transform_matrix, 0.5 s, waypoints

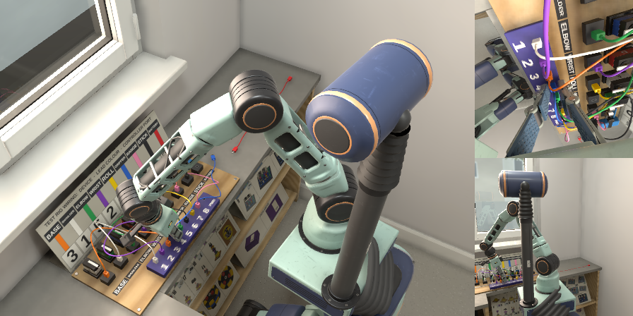R 367 220 55, 4 -35 -93, 99 12 0, 20. Base. Camera -216 727 1187, 40 -54 -74, -81 -59 0
matrix: -0.111 0.993 0.040 0.367 0.928 0.118 -0.354 0.220 -0.357 -0.002 -0.934 0.055; gripper: 0.020
base: 0.000 0.000 0.000

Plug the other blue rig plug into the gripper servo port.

matrix: -0.110 0.993 0.040 0.367 0.928 0.117 -0.354 0.212 -0.356 -0.002 -0.934 0.066
